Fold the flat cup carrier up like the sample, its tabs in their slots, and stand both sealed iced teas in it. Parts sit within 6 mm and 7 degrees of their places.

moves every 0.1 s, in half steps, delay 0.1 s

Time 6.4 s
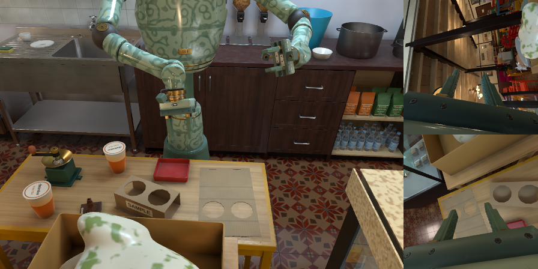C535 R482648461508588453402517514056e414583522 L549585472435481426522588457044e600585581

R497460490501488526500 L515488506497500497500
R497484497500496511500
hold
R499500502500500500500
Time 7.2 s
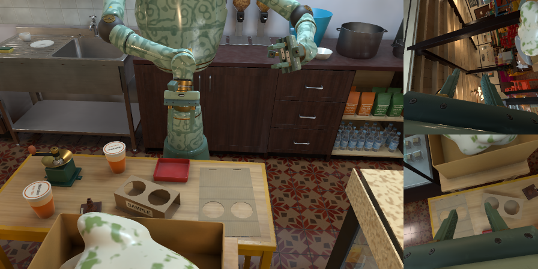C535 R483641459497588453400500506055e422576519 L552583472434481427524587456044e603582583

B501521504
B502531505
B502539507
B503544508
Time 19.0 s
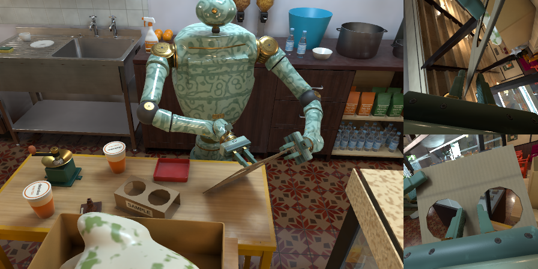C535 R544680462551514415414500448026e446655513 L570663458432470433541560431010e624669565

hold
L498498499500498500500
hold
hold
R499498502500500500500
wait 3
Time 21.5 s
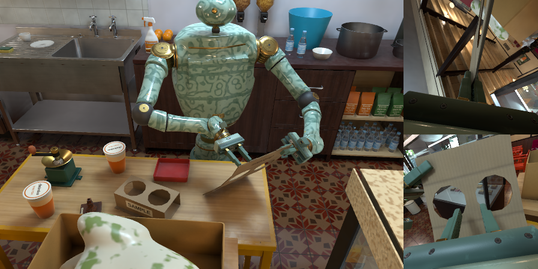C535 R539686471551520416414500448038e440659515 L567661460428465440548537421002e621671564

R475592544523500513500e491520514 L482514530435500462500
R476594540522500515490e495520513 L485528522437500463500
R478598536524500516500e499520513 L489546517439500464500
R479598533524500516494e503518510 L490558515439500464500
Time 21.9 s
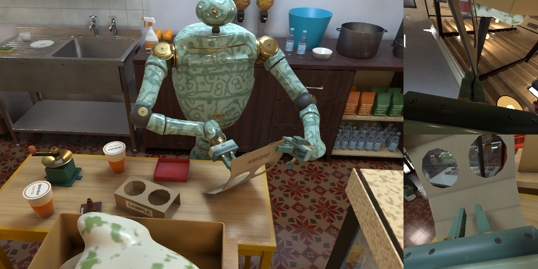C535 R533704480548537421414500448020e438663519 L564664466418463456552486415002e617672561

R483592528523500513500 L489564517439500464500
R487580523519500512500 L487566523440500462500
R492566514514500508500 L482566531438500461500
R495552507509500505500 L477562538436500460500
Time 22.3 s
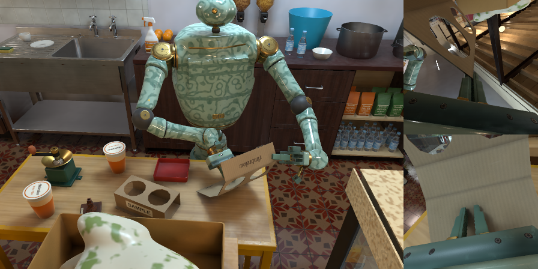C535 R530723486544553428415500448014e439667521 L562677469409470471542440431003e610671554

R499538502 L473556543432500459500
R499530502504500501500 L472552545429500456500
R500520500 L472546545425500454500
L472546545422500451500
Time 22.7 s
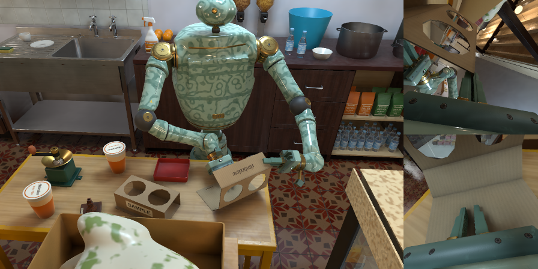C535 R530731486543556429415500448014e441670522 L557689478403486481520407468002e611673556

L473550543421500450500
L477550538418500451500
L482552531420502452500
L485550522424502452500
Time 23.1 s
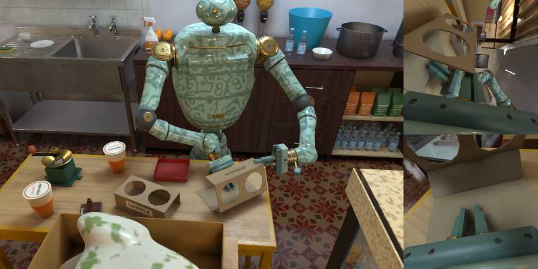C535 R530731486543556429415500448014e441670522 L551699487402510482486404524002e618675565

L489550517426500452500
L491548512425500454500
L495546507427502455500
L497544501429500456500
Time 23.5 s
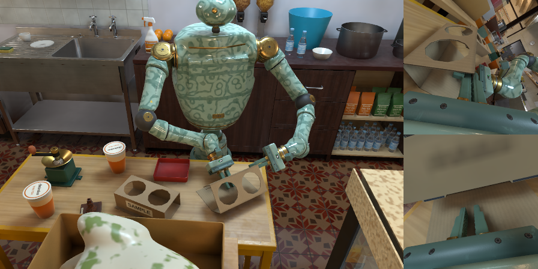C535 R530731486543556429415500448014e441670522 L549710491409529471459440568002e622678574

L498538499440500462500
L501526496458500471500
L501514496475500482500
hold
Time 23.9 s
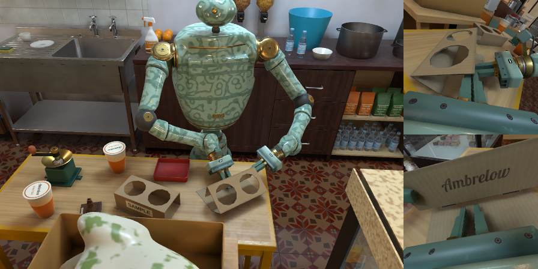C535 R530731486543556429415500448014e441670522 L549717492417536457449486585002e622681580

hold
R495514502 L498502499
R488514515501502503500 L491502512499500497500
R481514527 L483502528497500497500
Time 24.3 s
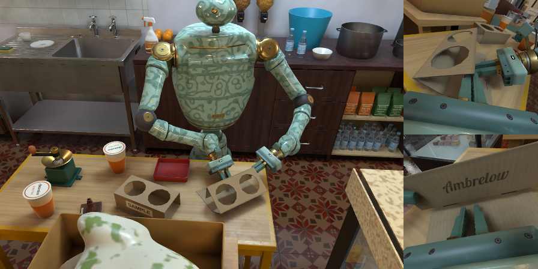C535 R530731486543556429415500448014e441670522 L549717492419536455449491585002e622681580

R476514536502502501500 L478500536496500494500
R476514536 L478500536
R483514523 L485500522499500497500
L495502509
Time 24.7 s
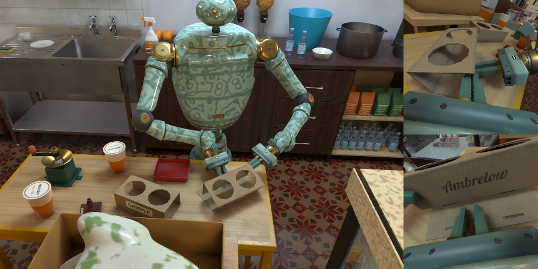C535 R526731493543554428414500449014e437672525 L545718498419537454448494585002e624681584

hold
hold
R491514512 L491514512493500495500
R488514521 L485526522488500491500
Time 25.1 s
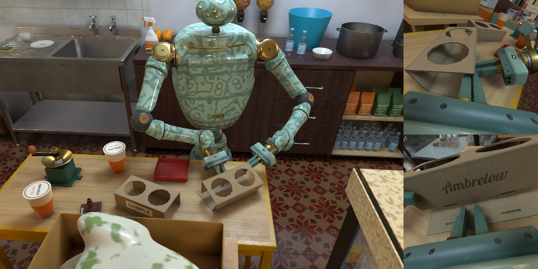C535 R525731494543554428414500449014e436673525 L544718499419537454448495585002e624681585

R486514520 L484528524488500491500
R487514517 L489520517493500495500
R487514517 L492516514497500497500
R490514515 L494510510
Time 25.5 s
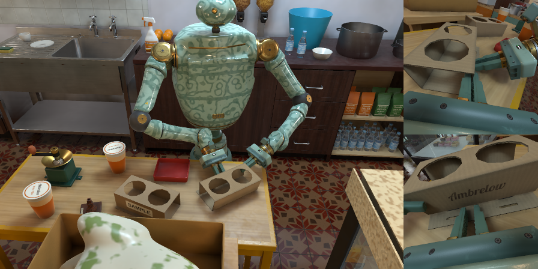C535 R523731497543554428414500449014e434673527 L541723504421537451448502585002e623683588

R489514517 L495506509
R491514514 L494506510
R493514506e501498496 L492506514
L490506515
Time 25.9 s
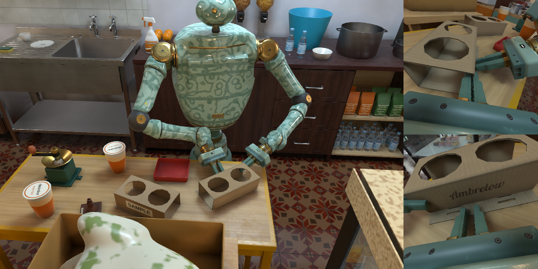C535 R522731500543554428414500449014e432674528 L541723505422537450447504585002e623684589

L490508515
L489508517
L488508519
L489510517
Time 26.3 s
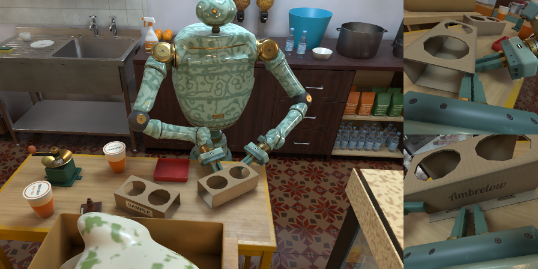C535 R522731501543555428414500449014e432674527 L539723507422537449447505585002e624684590

L492510516
L493506512
L495508507
L501510498506504502500
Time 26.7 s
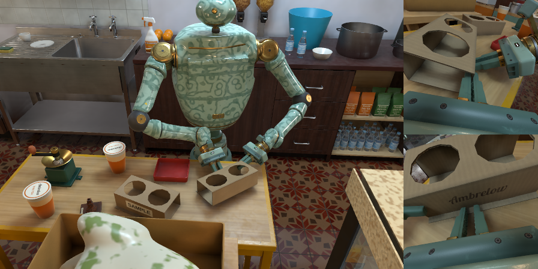C535 R522731501542555428414500449014e432674527 L539724508423537449447505584002e624684591

L503508493507504503500
L505506491
L505504493502502501500
hold
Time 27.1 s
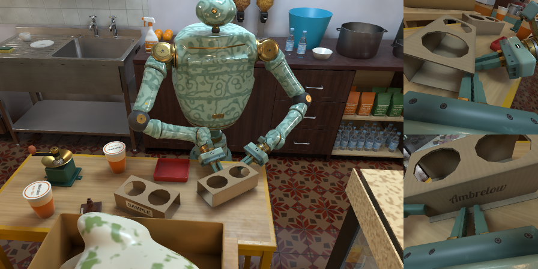C535 R522731501543555428414500449014e433674527 L539724508421537451448501585002e624684590

hold
L501504496
R499508497 L501504496500500500500
R498500499498498499500 L501504496504500501500
R500494500494496498500 L502502494509500505500
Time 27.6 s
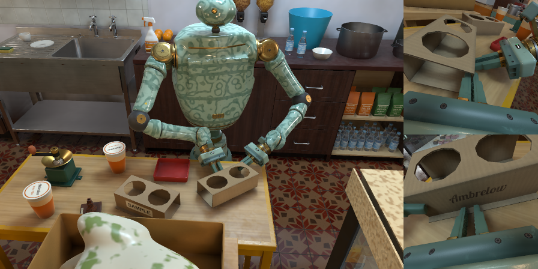C535 R522731501543555428414500449014e433674527 L539724507420537452448499585002e623684590

R509488504491496495500 L505504493514500509500
R519484505490498494500 L504504495515500510500
R524492505491500495500 L503504497512500507500
R523500502495500496500
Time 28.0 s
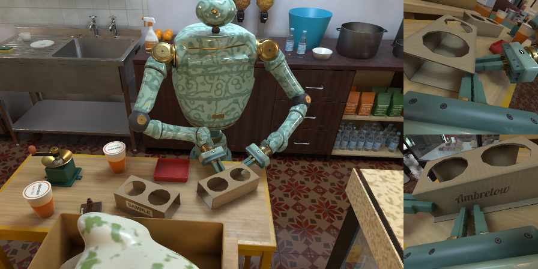C535 R524729501546549426415500447014e433675528 L540724506418536456449488585002e623684589

R515508501 L501502498502500501500
R504512500498500499500
R501516498
R501518498
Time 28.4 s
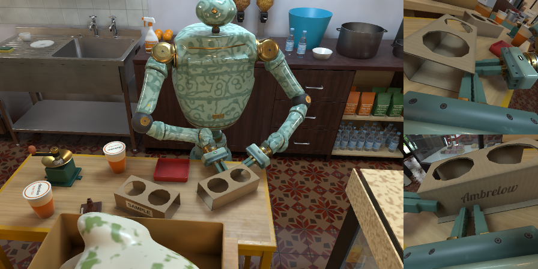C535 R526730501547546425415500447014e436677529 L540724506418537456449486585002e622684589

L500498500
L500494500
L503492499
L503488499
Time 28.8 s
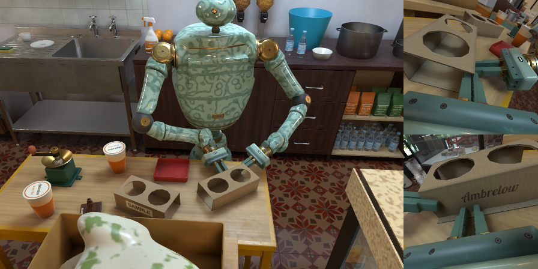C535 R527731502547545424415500447014e436677530 L540724506418537456448486585002e622684589

L503486499
L503488499
L500496500
hold
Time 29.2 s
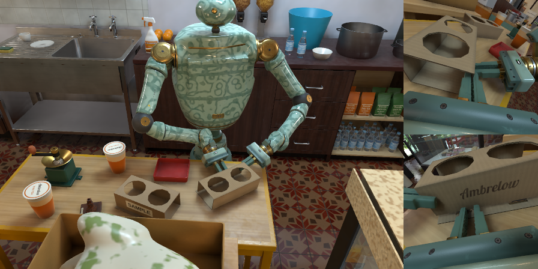C535 R527730501547545424415500447014e436677530 L540722506418537456448486585002e623683588

hold
L503498497493500495500
L504498495488500493500
L504500495481500488500
L501504498479500488500
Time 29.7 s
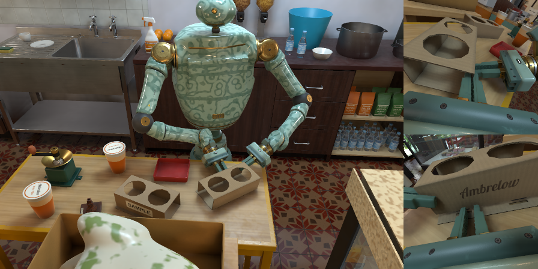C535 R527730501547544424415500447014e436677530 L540722505419537454448491585002e624683588

L500510500479500488500
L499512502483500489500
L499512504488500493500
L499510504491500495500
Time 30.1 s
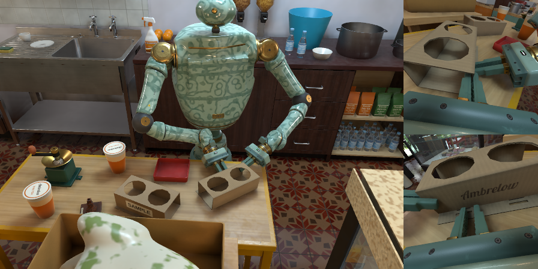C535 R527730501547545424415500447014e436677529 L540723505422537449448507585002e623684590

L499510502
R496518500
hold
hold
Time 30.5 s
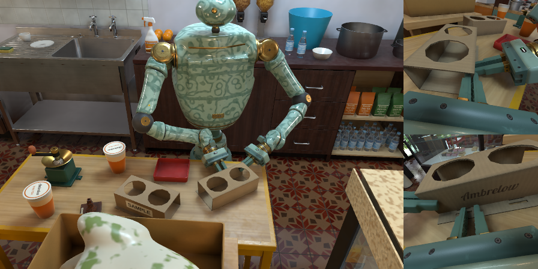C535 R527731501547544424415500447014e436677530 L540724506423536448448511585002e623684590

R494518504 L499510502
R493516508505502504500 L496510505
R493516512 L495510507
R495514513 L494510510
R499514513 L492510514
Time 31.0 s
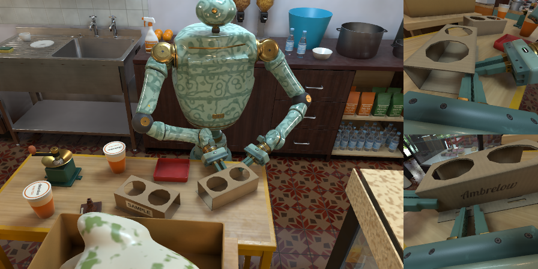C535 R526731502547544423415499448014e436678530 L540724506423536447448512585002e623684591

R503514508 L489510517
R508510507 L489510517
R510510508 L488510519
L488510519
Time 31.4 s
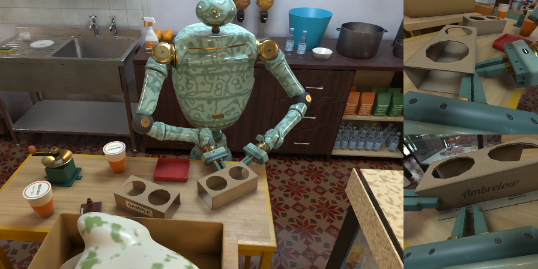C535 R526731504546545423414499448012e436679531 L539724507424536447447513584002e624684591

L486510520
L487510518
L487508517
hold
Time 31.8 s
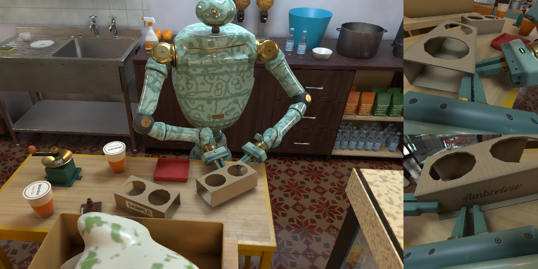C535 R526731504545545423414499449012e436679531 L538724509424536446447514584003e624684593

hold
hold
R507508505 L491508512509504504500
R505506504 L492506510510504506500
R504504506 L496506505514504508500
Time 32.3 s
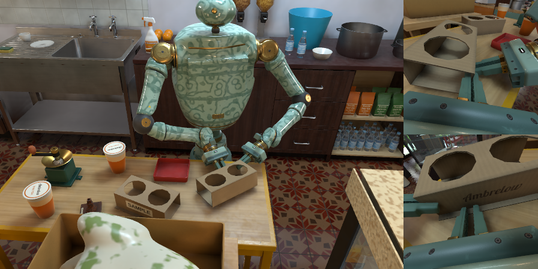C535 R526731504545546423414499449012e436679531 L538724509424536446447514583003e624684593

R502502505 L500504500516502508500
R500498504 L501502496515502510500
R499496502 L502502494512500507510
R497494501 L502500494507498505506
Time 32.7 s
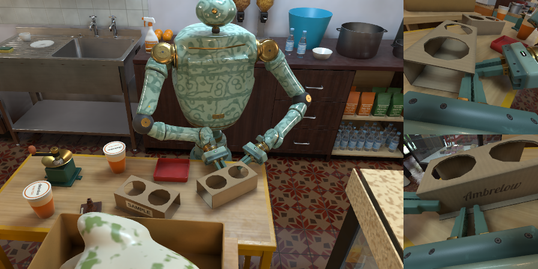C535 R526731505546547424415499448014e436679531 L538724509422536449447504585002e624684592

R499494502 L503500497504500501508
R498490506 L504498501
R495484507 L510494506500500500520
R491468512 L529486520
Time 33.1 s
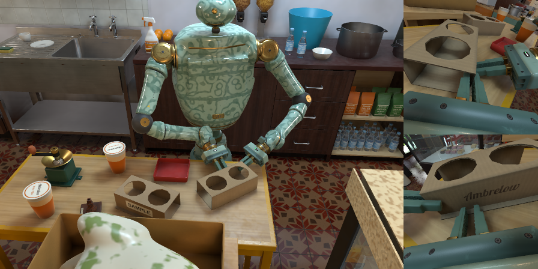C535 R526730505546547425415499448014e435679531 L539724508421537451447500585007e624684591

R484450515502502501500e481484495 L548478531500500500523
R464436505510508506500 L555474536
R440432488517514513500 L548474531500500500506
R413436465523522517500 L531482518
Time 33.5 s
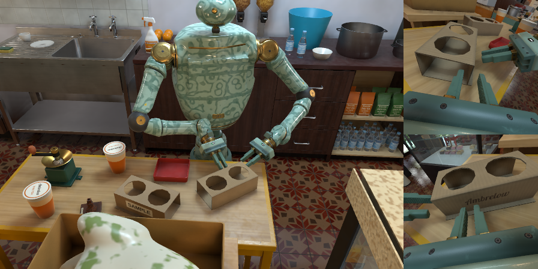C535 R522720507543550425414500450014e430675530 L548720513421537450446500584030e630679598

R390444445526528521539 L514488508500500500506
R378454432524532520500e435436492 L506492502
R373464428519534518540e437434497 L506492500500500500507
R372472427515536516540e440438507 L506490500
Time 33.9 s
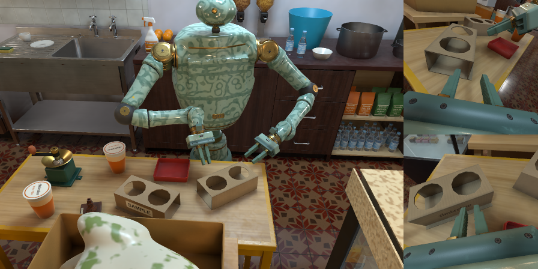C535 R501708498523567429406495465014e417665529 L552717516422537450446500584042e634676601

R369478428512538513540e441444514 L506490502499500502506
R366484430506538511540 L506492502
R364488431503536510540 L506494502500500500506
R364490435502536507535 L506490500
